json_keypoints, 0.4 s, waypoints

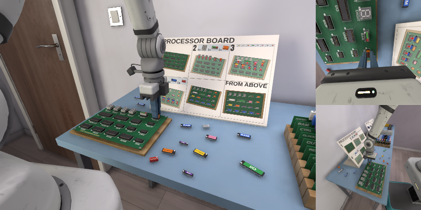R 493 -98 39, 0 0 -100, 97 -25 0, 9. Base. Camera -12 -221 324, 88 20 -44, 19 -98 -6
{"arm": {"points": [492.7, -98.1, 159.4, 479.2, -94.8, 39.3, 507.0, -102.1, 39.4]}, "base": [0.0, 0.0, 0.000]}

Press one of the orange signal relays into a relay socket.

{"arm": {"points": [493.4, -98.3, 150.2, 483.5, -95.9, 30.3, 502.8, -101.0, 30.2]}}
